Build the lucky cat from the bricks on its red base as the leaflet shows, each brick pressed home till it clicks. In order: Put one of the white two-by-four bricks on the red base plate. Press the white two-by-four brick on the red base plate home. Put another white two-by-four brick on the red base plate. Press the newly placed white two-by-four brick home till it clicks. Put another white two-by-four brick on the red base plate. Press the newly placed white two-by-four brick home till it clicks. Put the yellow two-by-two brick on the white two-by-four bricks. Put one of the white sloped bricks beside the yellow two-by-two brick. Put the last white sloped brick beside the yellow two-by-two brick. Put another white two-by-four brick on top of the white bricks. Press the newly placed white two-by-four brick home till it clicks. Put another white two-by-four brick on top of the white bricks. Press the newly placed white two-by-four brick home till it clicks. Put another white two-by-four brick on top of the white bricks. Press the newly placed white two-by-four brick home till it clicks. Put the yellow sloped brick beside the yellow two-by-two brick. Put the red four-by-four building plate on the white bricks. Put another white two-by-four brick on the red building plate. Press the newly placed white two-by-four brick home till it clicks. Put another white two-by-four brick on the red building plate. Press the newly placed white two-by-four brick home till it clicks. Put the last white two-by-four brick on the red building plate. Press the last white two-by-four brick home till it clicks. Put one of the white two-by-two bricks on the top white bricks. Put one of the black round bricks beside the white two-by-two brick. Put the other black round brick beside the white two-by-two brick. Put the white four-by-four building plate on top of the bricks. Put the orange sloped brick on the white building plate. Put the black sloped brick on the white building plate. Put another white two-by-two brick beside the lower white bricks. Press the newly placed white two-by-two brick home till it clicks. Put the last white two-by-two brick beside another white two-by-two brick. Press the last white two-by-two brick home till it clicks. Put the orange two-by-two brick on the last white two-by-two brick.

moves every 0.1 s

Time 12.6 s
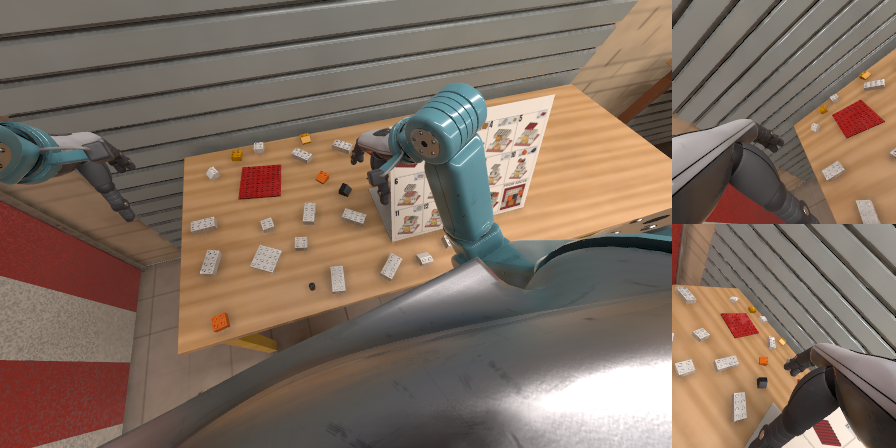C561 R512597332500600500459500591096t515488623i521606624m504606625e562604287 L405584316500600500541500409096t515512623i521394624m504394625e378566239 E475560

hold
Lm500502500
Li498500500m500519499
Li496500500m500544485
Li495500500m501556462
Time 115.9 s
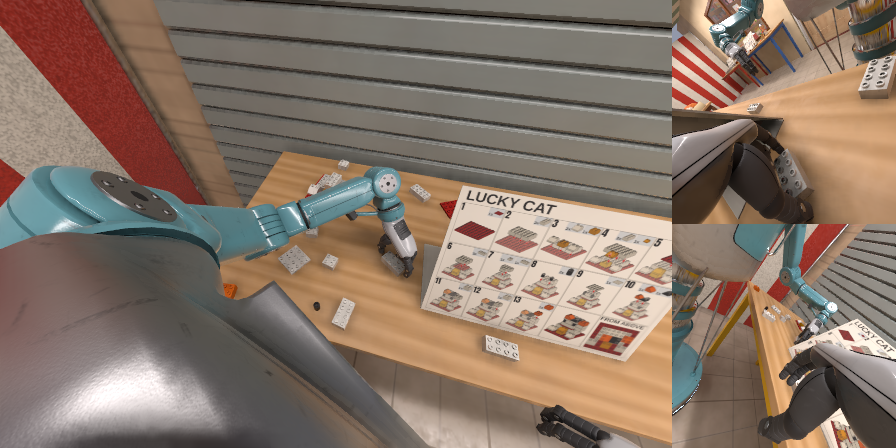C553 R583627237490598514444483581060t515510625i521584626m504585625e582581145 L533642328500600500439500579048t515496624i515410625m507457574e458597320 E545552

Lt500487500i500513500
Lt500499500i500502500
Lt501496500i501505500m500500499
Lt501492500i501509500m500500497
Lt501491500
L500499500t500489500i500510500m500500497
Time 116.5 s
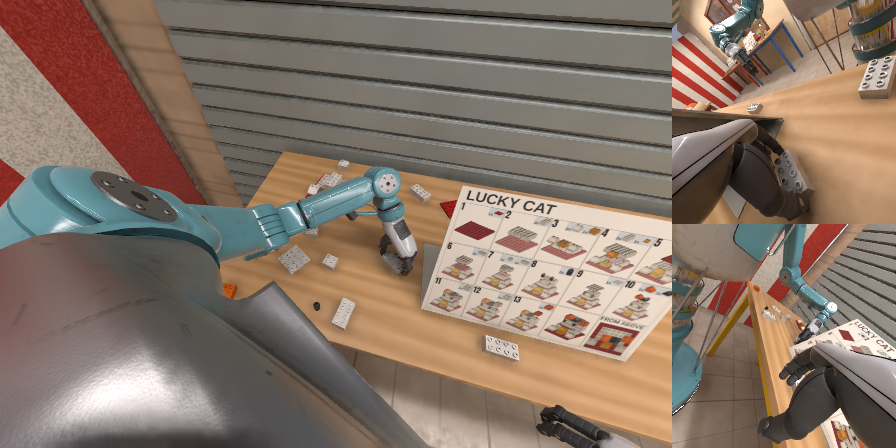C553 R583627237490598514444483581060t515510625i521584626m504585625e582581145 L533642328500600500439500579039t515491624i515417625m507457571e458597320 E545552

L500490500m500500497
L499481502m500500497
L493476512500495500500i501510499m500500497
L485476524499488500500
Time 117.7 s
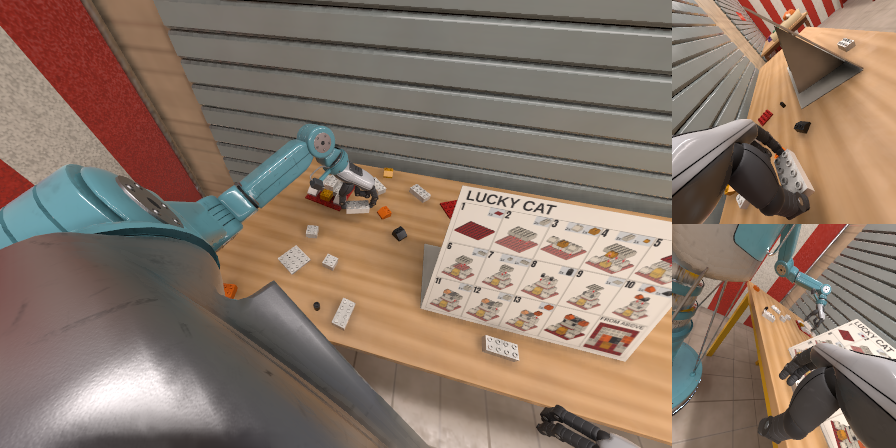C553 R583628237490598514444483581060t515510625i521584626m504585625e582581145 L509627367500600499401500489039t515490625i515416625m507456564e434594321 E545552

L473497544500462501500
L473497544500462501500
L472498545501462500500
L471499546501462500500
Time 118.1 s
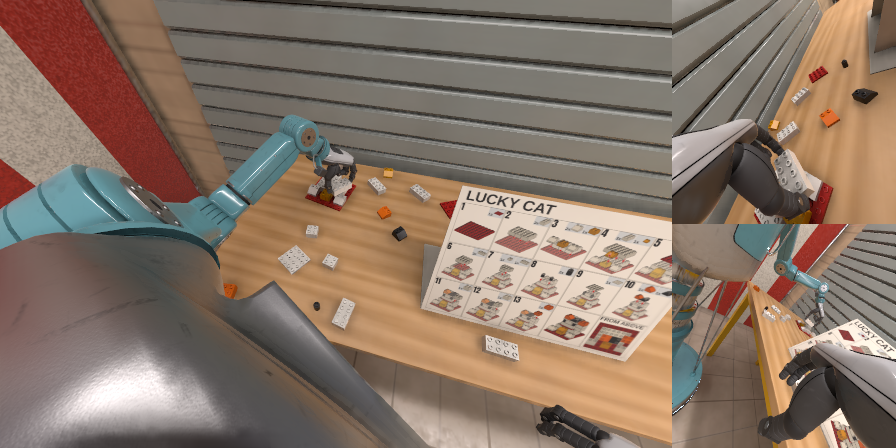C553 R583628237490598514444483581060t515510625i521584626m504585625e582581145 L497625386501600499422500438039t515490625i515416625m507456564e432594320 E545552

L472501545501466501500
L475503540501472501500
L482507528501482501500
L491510516
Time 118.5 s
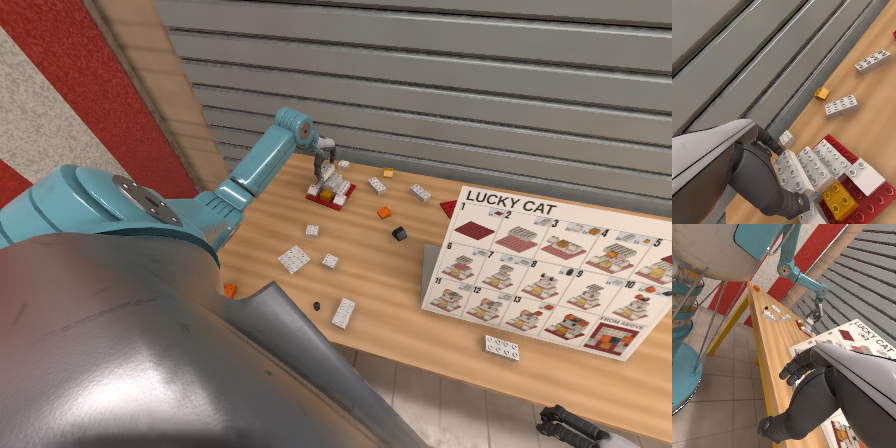C553 R583628237490598514444483581060t515510625i521584626m504585625e582581145 L487626403501600500453500412039t515490625i515416625m507456564e436593323 E545552

L497508507
L500504502500500500500
hold
hold
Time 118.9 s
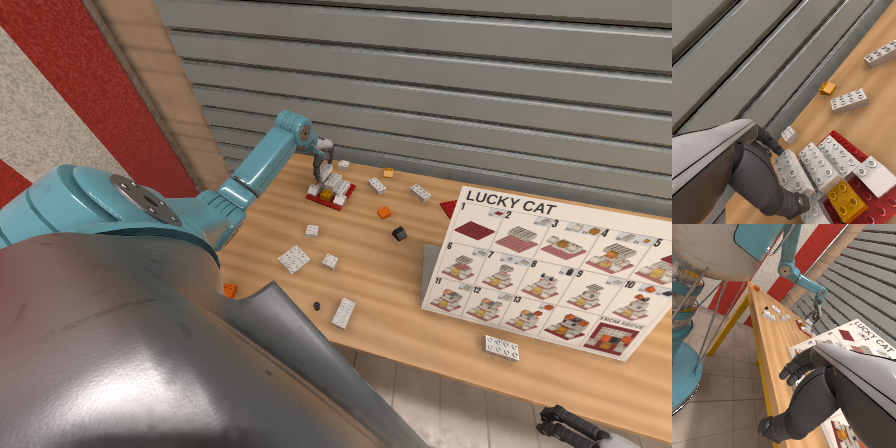C553 R583628237490598514444483581060t515510625i521584626m504585625e582581145 L486629405500600500454500411039t515490625i515417625m507456564e437592323 E545552

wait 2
L500504500
L500507501
L500509501
L501508501
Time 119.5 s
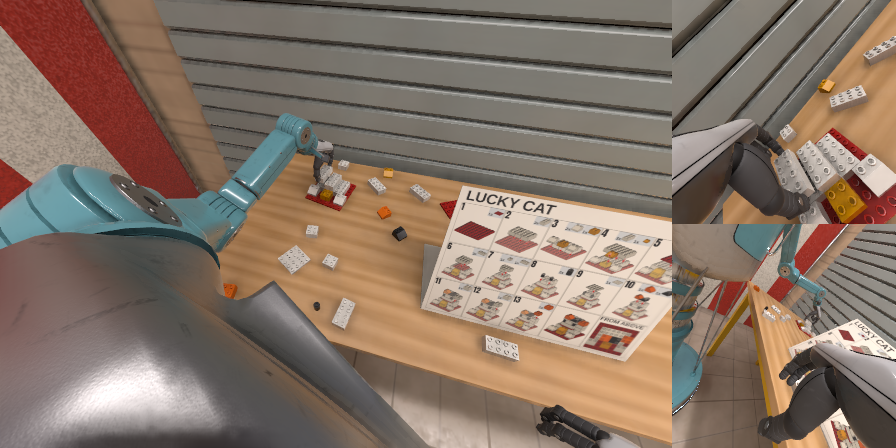C553 R583628237490598514444483581060t515510625i521584626m504585625e582581145 L486631405500600500454500411039t515490625i515417625m507456564e437593323 E545552

L501509500
L502509499
L502507499
L501505499
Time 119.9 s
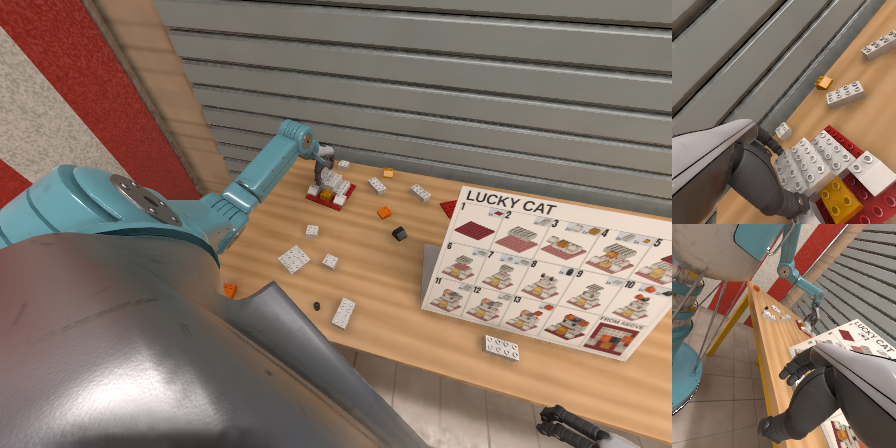C553 R583628237490598514444483581060t515510625i521584626m504585625e582581145 L487635405500600500454500411039t515490625i515417625m507456564e438594322 E545552

L500503499
L500502498
L501501500
L501501502
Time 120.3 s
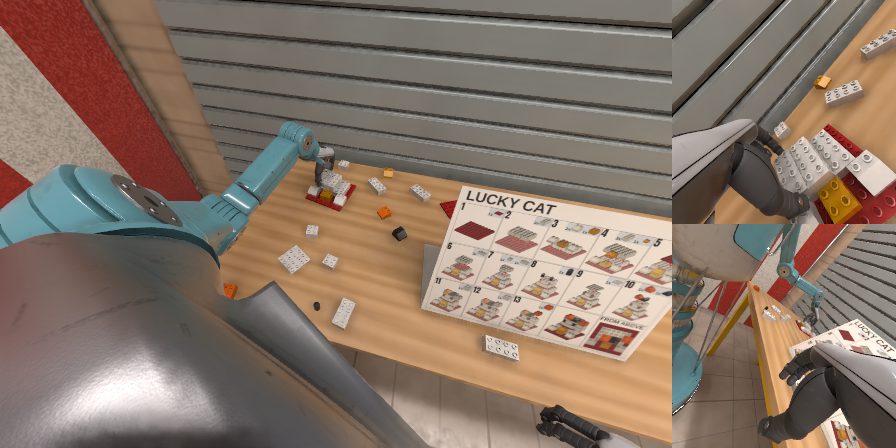C553 R583628237490598514444483581060t515510625i521584626m504585625e582581146 L487635405500600500454500411039t515490625i515417625m507456564e438594322 E545552

L500501501
L499501499
hold
hold
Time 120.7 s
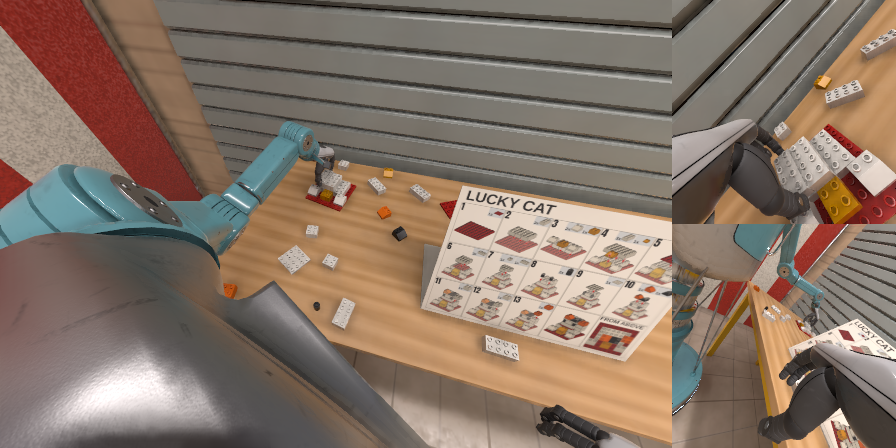C553 R583628237490598514444483581060t515510625i521584626m504585625e582581146 L487635405500600500454500411039t515490625i515416625m507456564e438594322 E545552

hold
Lt500495500i500505500
L500500500t499500500i500501500
L500499500t500501500i500499500
Lt500502500i500499500
Lt500502500i500498500
L500497500t500503500i500497500
L500489501t500503500i500496500
